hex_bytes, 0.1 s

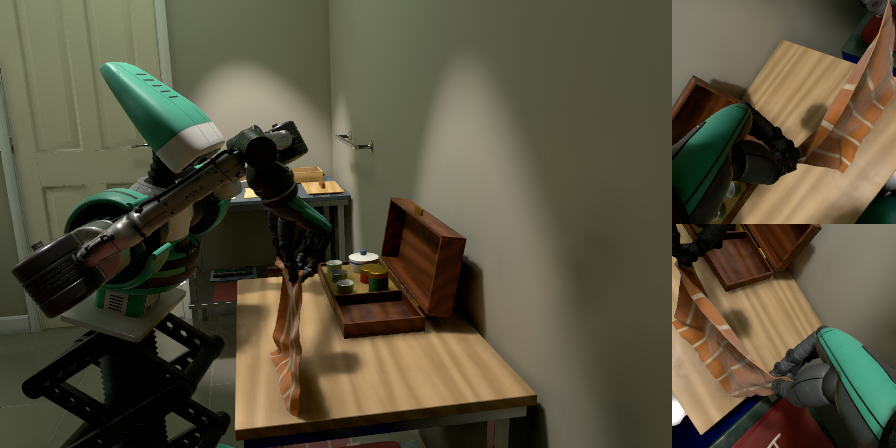R -71 302 879, -14 99 -9, 81 17 56, 0, tips 15 41 125, 25 50 125, 8 51 125, -10 43 56, -22 42 51. L -111 324 1086, -16 99 4, -96 -16 21, 0, tips 14 -38 125, 24 -48 125, 6 -49 125, -10 -43 56, -22 -42 51. Base. Camera 547, -1 24 97, 100 3 0

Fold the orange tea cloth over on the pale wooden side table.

7B08B988378A80280DFFF8008008008008008008008008008008008008008008007BC73E881882800801FFF800800800800800800800800800800800800800800800800800800
